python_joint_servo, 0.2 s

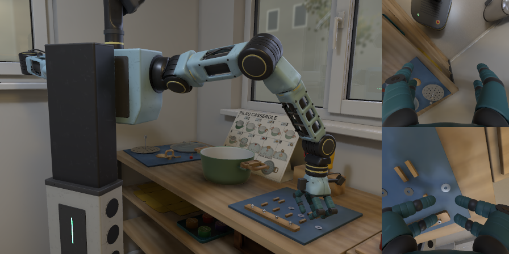R joints 52 114 -110 89 -65 38 -77, 123 -643 40, -1 0 -100, -80 -60 1, 28, tips 19 -22 109, 19 22 109, -19 22 109, -19 -21 109. L joints 135 80 -124 132 -78 93 158, 349 286 289, -1 0 -100, -30 95 0, 112, tips 19 66 131, 19 -66 131, -19 -66 131, -19 66 131. Torso joints 741. Base. Camera -799 -678 446, 89 42 -16, 42 -91 1
right.servo_j([0.913, 1.991, -1.927, 1.557, -1.137, 0.659, -1.342])
right.gripper.move(0.028)
right.move_thumb(0.019, -0.022, 0.109)
right.move_index(0.019, 0.022, 0.109)
right.move_middle(-0.019, 0.022, 0.109)
right.move_ring(-0.019, -0.021, 0.109)
left.servo_j([2.348, 1.388, -2.164, 2.296, -1.353, 1.620, 2.751])
left.gripper.move(0.112)
left.move_thumb(0.019, 0.066, 0.131)
left.move_index(0.019, -0.066, 0.131)
left.move_middle(-0.019, -0.066, 0.131)
left.move_ring(-0.019, 0.066, 0.131)
torso.move(0.741)
base.move(0.000, 0.000, 0.000)

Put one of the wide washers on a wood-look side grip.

right.servo_j([0.942, 1.948, -1.982, 1.511, -1.114, 0.634, -1.457])
right.gripper.move(0.029)
right.move_middle(-0.019, 0.022, 0.108)
right.move_ring(-0.019, -0.022, 0.109)
left.servo_j([2.348, 1.387, -2.164, 2.296, -1.353, 1.619, 2.751])
